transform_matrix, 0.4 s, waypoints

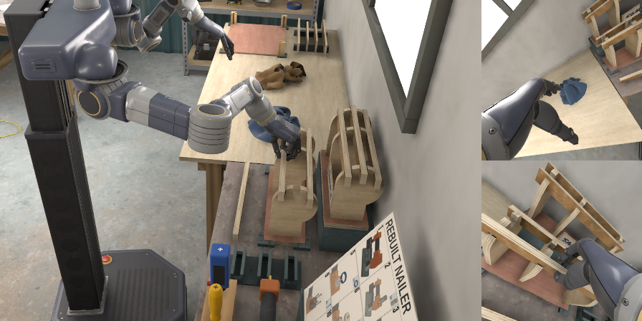R 561 -116 971, 2 -1 -100, 98 -18 2, 10, tips 15 32 124, 23 57 126, 6 57 126, -10 42 56, -22 41 51. L 372 287 1104, 0 0 -100, -100 0 0, 96, tips 15 12 123, 21 -106 124, 4 -106 125, -13 -107 122, -28 -104 102. Base. Camera 290 -1307 1816, 10 81 -58, 99 -10 3
right matrix: 0.182 0.983 0.022 0.561 0.983 -0.182 -0.011 -0.116 -0.007 0.024 -1.000 0.971; gripper: 0.010; thumb: 0.015 0.032 0.124; index: 0.023 0.057 0.126; middle: 0.006 0.057 0.126; ring: -0.010 0.042 0.056; little: -0.022 0.041 0.051
left matrix: 0.000 -1.000 -0.003 0.372 -1.000 0.000 -0.002 0.287 0.002 0.003 -1.000 1.104; gripper: 0.096; thumb: 0.015 0.012 0.123; index: 0.021 -0.106 0.124; middle: 0.004 -0.106 0.125; ring: -0.013 -0.107 0.122; little: -0.028 -0.104 0.102
base: 0.000 0.000 0.000

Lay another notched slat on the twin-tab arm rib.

right matrix: 0.182 0.983 0.023 0.563 0.983 -0.181 -0.011 -0.117 -0.007 0.025 -1.000 0.962; gripper: 0.000; thumb: 0.016 0.048 0.119; index: 0.022 0.049 0.123; middle: 0.005 0.050 0.122; ring: -0.010 0.042 0.057; little: -0.021 0.041 0.051
left matrix: 0.000 -1.000 -0.002 0.371 -1.000 0.000 -0.001 0.287 0.001 0.002 -1.000 1.104
